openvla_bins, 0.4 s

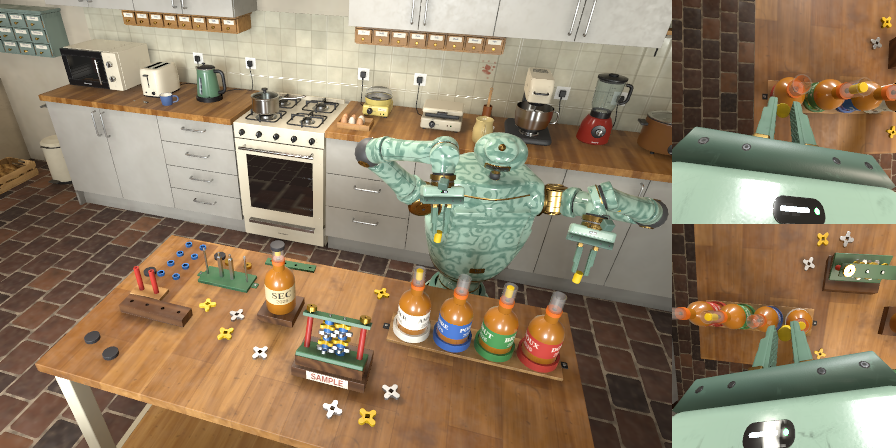R 289 14 1258, -2 98 18, -100 -2 -3, 19. L 681 128 1258, -25 97 8, -90 -26 36, 19. Base. Camera 1106, 2 -84 -54

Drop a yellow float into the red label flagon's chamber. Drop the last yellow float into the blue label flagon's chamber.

153 154 146 129 100 110 33 100 133 128 128 116 120 33 128 128 128
